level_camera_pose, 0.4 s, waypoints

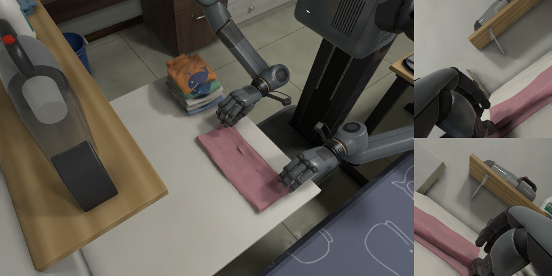R 71 721 567, -56 70 -44, -55 -71 -43, 18, tips 17 30 123, 25 64 125, 6 64 124, -14 64 121. L 222 719 364, -60 70 -39, 58 71 39, 18, tips 17 -29 123, 25 -64 125, 6 -64 124, -14 -64 121. Base. Camera 1496, 0 82 57, 100 0 0
R518680392444570456445429457018t500500500i500500500m500500500r500500500 L556680341440570461558571539018t500500500i500500500m500500500r500500500 B500500500

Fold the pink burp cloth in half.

R519680393444570456445429457021t500499500i500501500m500501500r500501500 L557680342440570461558571539021t500502500i500499500m500499500r500499500
